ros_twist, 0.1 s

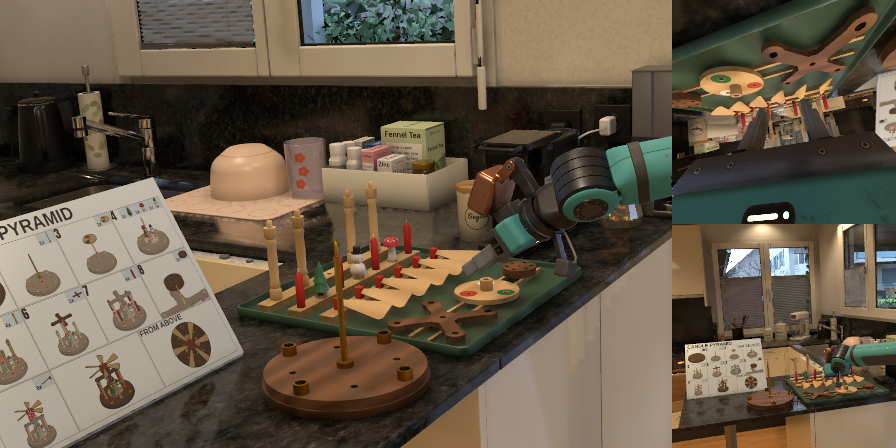R 555 46 1007, 76 -21 -62, 27 96 1, 45. Camera 111 1480 1469, 42 -87 -25, -91 -41 -8

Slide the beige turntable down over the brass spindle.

twist: {linear: {x: -0.037, y: -0.171, z: -0.063}, angular: {x: -0.09, y: -0.27, z: -0.09}}
gripper: {position: 0.045}
